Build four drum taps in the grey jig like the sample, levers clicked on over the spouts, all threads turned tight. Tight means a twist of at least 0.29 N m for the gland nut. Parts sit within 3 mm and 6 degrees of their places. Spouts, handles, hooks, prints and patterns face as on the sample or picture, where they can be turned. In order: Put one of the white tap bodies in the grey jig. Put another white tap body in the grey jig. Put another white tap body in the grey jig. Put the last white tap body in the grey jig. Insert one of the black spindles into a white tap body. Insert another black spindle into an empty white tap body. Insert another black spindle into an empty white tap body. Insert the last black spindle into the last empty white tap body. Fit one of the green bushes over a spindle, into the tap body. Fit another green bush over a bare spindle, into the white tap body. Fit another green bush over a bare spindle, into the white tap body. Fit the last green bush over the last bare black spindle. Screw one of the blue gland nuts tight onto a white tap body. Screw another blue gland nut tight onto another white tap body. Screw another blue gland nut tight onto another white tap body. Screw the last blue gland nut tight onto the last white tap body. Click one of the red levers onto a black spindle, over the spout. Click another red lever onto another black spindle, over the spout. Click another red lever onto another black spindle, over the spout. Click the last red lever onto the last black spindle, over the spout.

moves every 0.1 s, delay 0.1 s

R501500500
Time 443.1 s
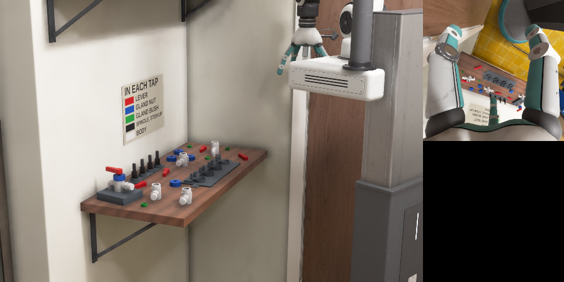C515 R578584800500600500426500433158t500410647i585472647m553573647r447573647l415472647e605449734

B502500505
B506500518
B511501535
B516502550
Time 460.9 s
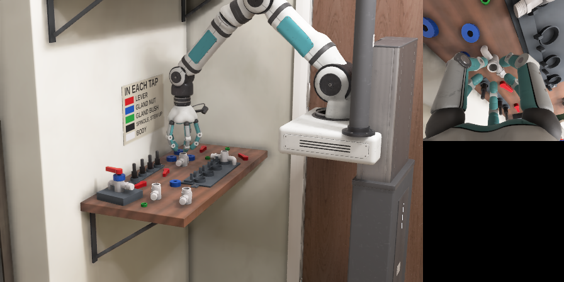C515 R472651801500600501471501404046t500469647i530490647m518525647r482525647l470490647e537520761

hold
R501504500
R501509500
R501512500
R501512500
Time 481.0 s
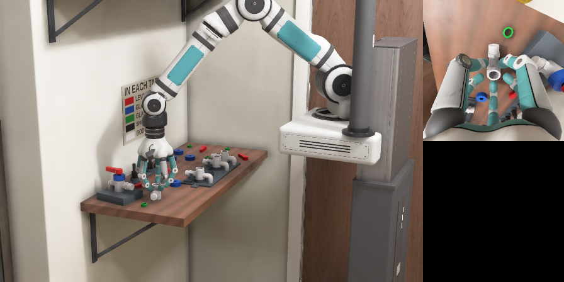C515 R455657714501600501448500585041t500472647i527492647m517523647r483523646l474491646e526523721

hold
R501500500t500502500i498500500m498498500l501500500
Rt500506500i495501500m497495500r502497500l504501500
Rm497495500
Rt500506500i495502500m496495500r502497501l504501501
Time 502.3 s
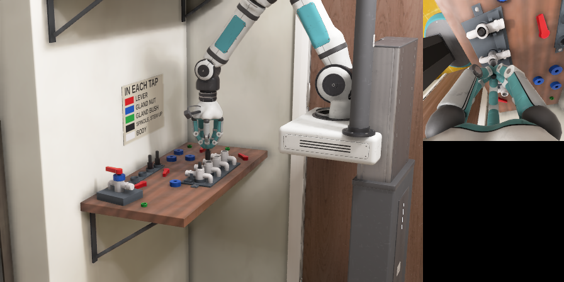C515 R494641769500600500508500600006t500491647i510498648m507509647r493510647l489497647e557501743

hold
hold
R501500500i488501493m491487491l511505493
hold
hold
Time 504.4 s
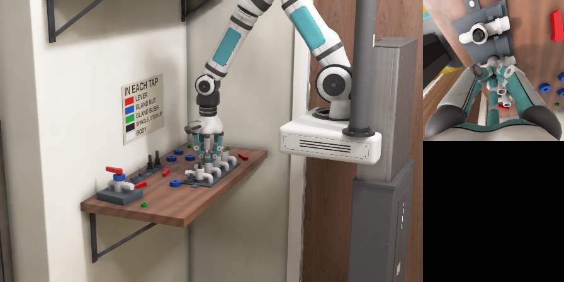C515 R494652768500600504508496600006t500491647i510498647m507509647r493510647l489497647e549506745

hold
R501500501t500506497i492501496m495493496r504495497l505502498
R501501501t500499500i500499500m499500500r500499500l501500500
Ri501500500m500501500r500501500l499500500
hold
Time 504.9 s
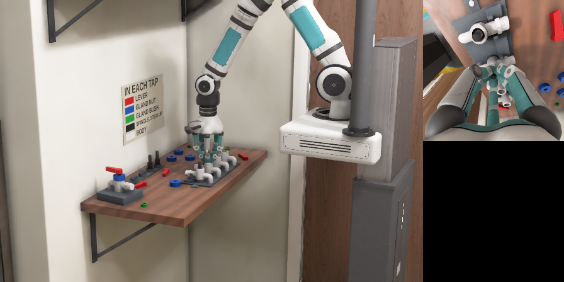C515 R494652768500600504508496600008t500490647i511497648m507510648r492511647l488497647e549506745

Rt500500499i500500499m501500499r500501499l499500499
Rt500499499i501500499m501501499r499501499l499500499
Rt500495499i505498499m503504499r497504499l495498499
Rt500492500i510496499m505506499r494507500l492497500
Ri511495499m504504499r496506500l494498500
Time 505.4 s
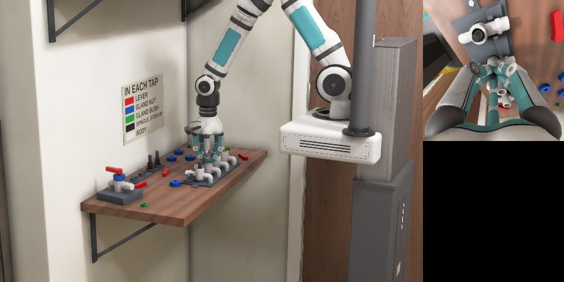C515 R494653768500600503508496600015t500486646i513497646m509513647r491513646l486496646e548506746

R502497500i506497500m502502500r498503500
R500494500t500498500i501499500r500499500
R497488501
R491483503
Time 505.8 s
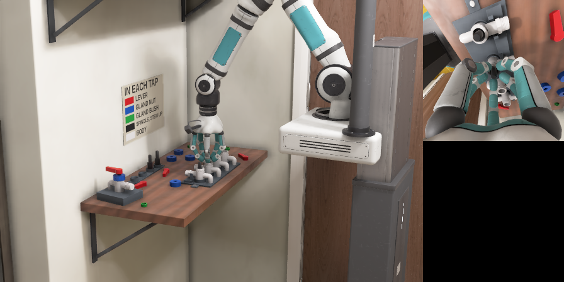C515 R494651768500600503508496600024t500481646i521493646m512516646r488517646l481494646e549506745

R481482505499500500500
R471484507
R462489510499500500500
R456494512499500500500
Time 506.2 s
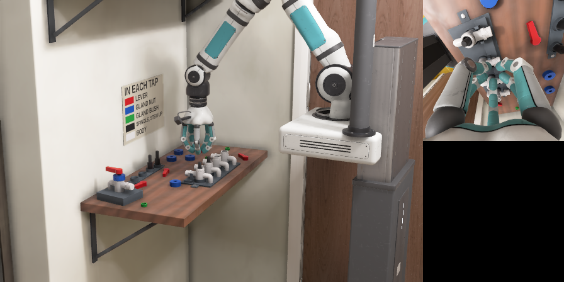C515 R484644770501600503508497600024t500480646i520494646m512516646r488516646l481494646e549506745

R453498512498500500500
R453499512
R454500512
R456501511
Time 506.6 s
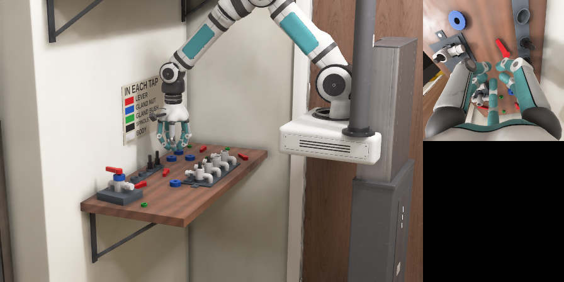C515 R463644775501600501508499600024t500480646i520494646m512516646r488516646l481494646e538514748

R462503510
R469504508
R478504506
R486504504
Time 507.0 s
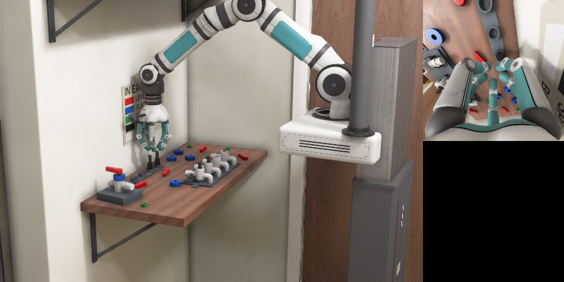C515 R447646779501600501508499600024t500480646i520494646m512516646r488516646l481494646e528525751

R493503503
R497502501500500501500
hold
hold
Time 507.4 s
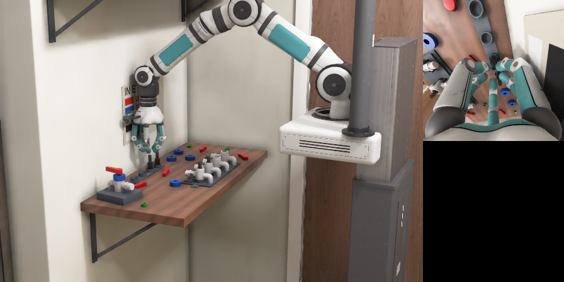C515 R444647780500600501508499600024t500480646i520494646m512516646r488516646l481494646e525529752

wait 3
R502504501
R502509501
R501512501
R501512500
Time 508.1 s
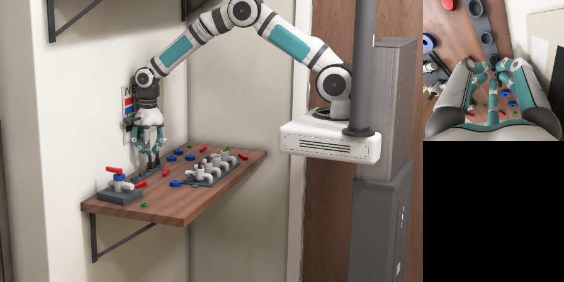C515 R444649780500600501508499600024t500480646i520494646m512516646r488516646l481494646e524530752

R501510500
R502506500
R501503501
R501500501
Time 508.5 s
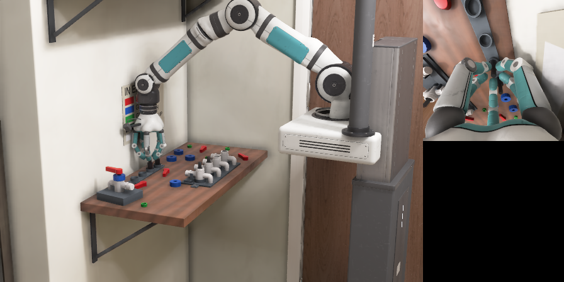C515 R444654780500600501508499600024t500480646i520494646m512516646r488516646l481494646e523532753

hold
hold
R501499500t500503500i498501500m498498500r502498500l503501500
R501500500t500504500i497501500m497496500r503497500l505501500
Rt500504500
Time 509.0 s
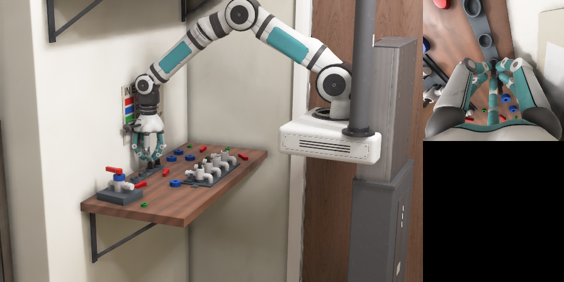C515 R444654780500600501508499600022t500482646i519494646m511515647r488515646l482494647e523532753

Rt500504500i496501500m497496500r503497500l505501500
Rt500504500m497496500r503497500l505502500
Rt500504500i496501500m497496500r502496500l505502500
Rt500504500i496501500m497496500r502496500l505502500
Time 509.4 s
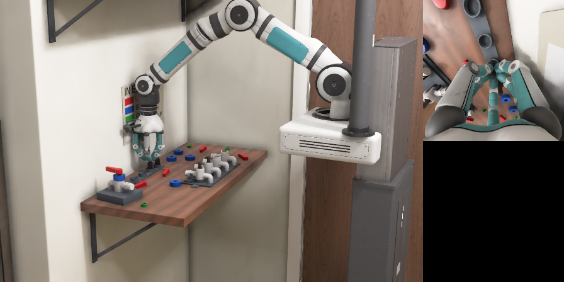C515 R444654780500600501508499600012t500487646i515495646m508511647r492512646l487496647e523532753

Rt500505500i496501500m499499499r503496500
R502498500t500499500i496501500r503496500l501500499
R502495500t500499499i496502500r500499499
R503486501t500499499i495502500m499499499
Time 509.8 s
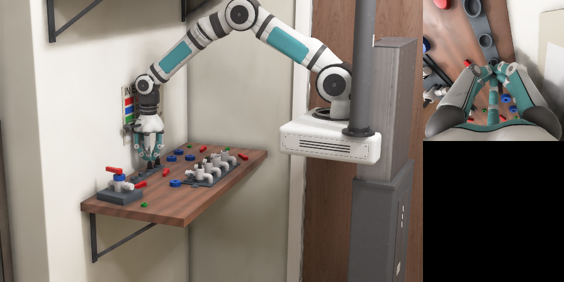C515 R444654780500600501508499600009t500488647i512496647m508510647r493510648l488496648e523532753

R506476501t500505498i496501498m497496498r504495497l506502497
R513470501t500509496i492503494m494492495r507491494l511504494
R521469502l512504494
R532474504
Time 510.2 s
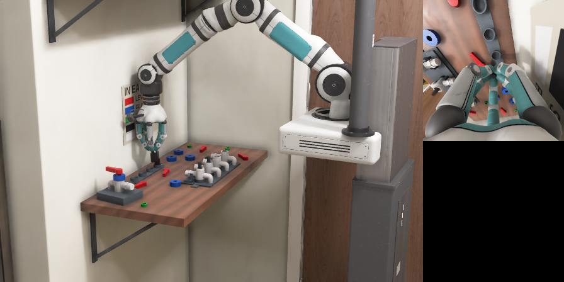C515 R447644780500600501508499600007t500489646i511497647m507510647r493509647l489496647e527526752

R541482505t500507497i491502495m494492495r506491495l510503495
R547490505
R550495504m494492494r506491494
R552498505t500508496m493491494r507490494l511504494
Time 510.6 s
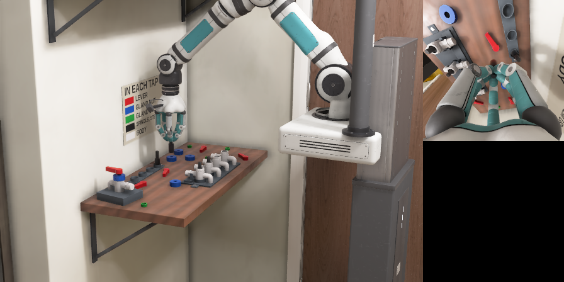C515 R465638782500600501508499600006t500489647i511497646m507509647r494509647l490497647e539514751

R552499505i490503494r507490493
R551500505l511504493
R548500505t500509495i489503493m492490493r508489492l513504492
R542502504t500510494m492489492r508488491
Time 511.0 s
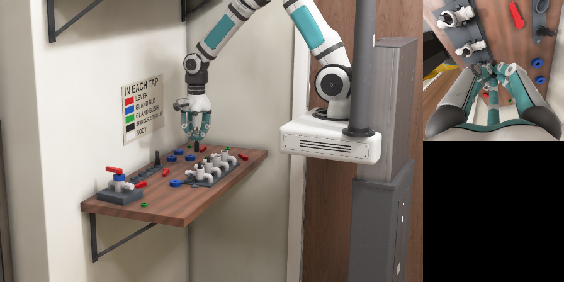C515 R487638784500600501508499600006t500489647i511497646m507509647r494509647l490497647e551506750

R535504503
R526505503
R517506502
R510504501
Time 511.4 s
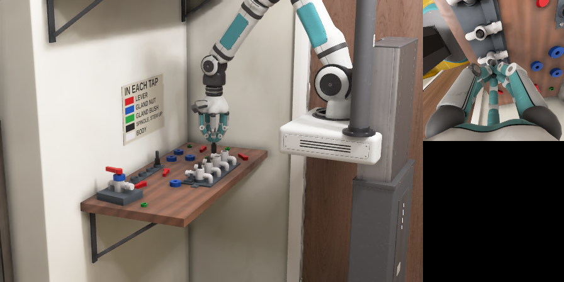C515 R500640786500600501508499600006t500489647i511497646m507509646r494509647l490497647e559502749

R505502500
hold
hold
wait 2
Rt501510495i490503495
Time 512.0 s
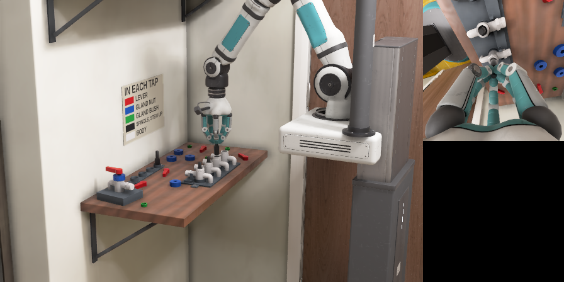C515 R502641786500600501508499600006t500489647i511497646m507509646r494509647l490497647e559502750

hold
hold
R502501500500500501500
R503503500t501510494i490503494
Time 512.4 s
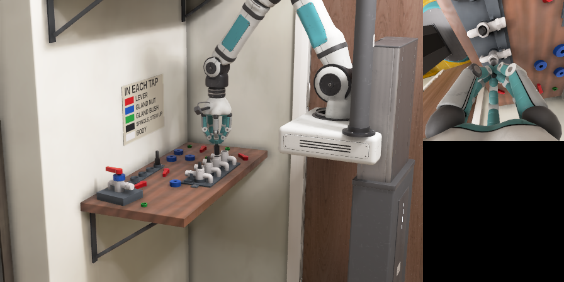C515 R502641786500600501508499600006t500489647i512496647m507509646r494509647l490497647e559502750

R503505500500500501500
R502505500t501510494
R501505500t501510494
R501506500t501510494
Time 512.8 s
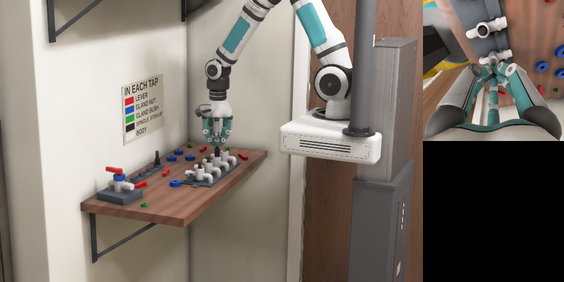C515 R502643786499600501508499600006t500489647i511497647m507509646r494509647l490497647e559502750

R501509500t501510494
R501512501t501510494
R501514501t502511494i491503495
R502514500t502511494
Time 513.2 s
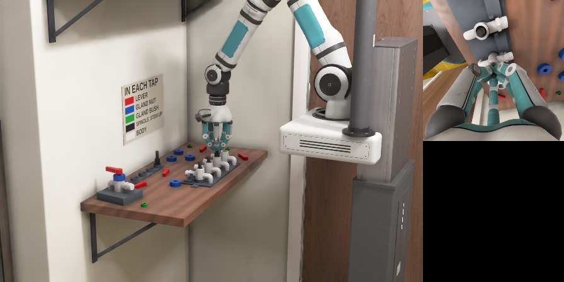C515 R502648786499600501508499600006t500489647i511497647m507509646r494509647l490497647e556504752

R502511500t502511494m493489493
R502507500t502511494
R501503500t502511494
Rt502511494m492489492l513504492
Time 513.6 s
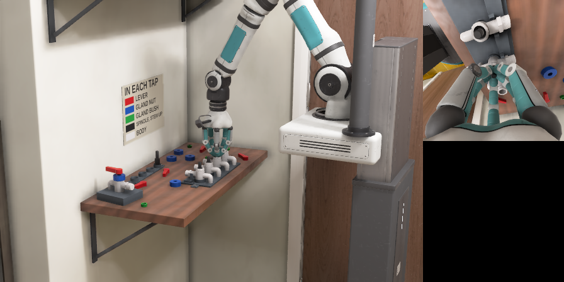C515 R502652786499600501508499600006t500489647i512497647m507509647r494509647l490497647e553506754

Rt502511494
Rt502511494r507487492
Rt501508495i493502496m494492494r505490494l510503494
R501501500t500503498i498501498m498497498r502497498l503501498
Rt500499500i501500500m501500500r500501500l499500500
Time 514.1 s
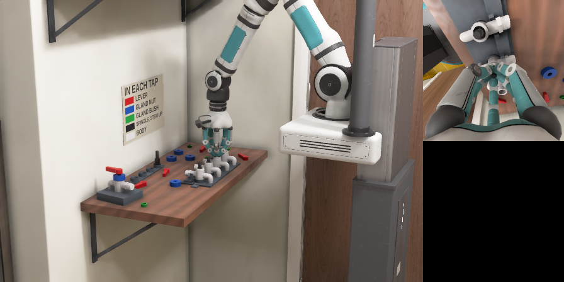C515 R502652786499600501508499600006t500489647i512497647m507509646r494509647l490497647e553506754

hold
Rt500499500i501500500m500501500
Rt500499500m500501500r500501500l499500500
Rt500497500i503499500m502502500r498502500l497499500
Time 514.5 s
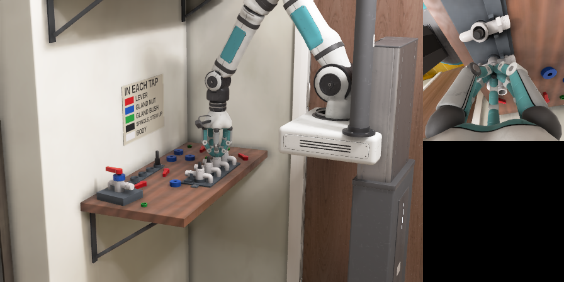C515 R502652786499600501508499600010t500488647i513496647m508511647r493510647l489496647e552506754

Rt500493500i507498500m504506499r495506499l492497499
Rt500493500i507497500r494507499
Ri504498500m502504500
R501498500r498502500l497499500
